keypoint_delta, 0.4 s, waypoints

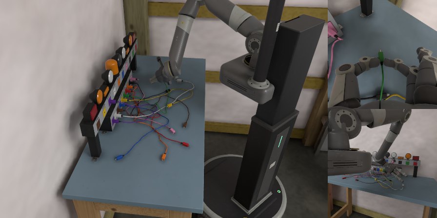R -24 879 1492, -24 64 73, 89 -16 43, 7, tips 0 -18 158, 30 99 175, 0 13 160, -30 100 174. Base. Camera 1778, 0 60 80, 100 0 0

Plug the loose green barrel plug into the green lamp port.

R499496503504499503490502497t500505497i500498501m500495498r500497501 B500500500
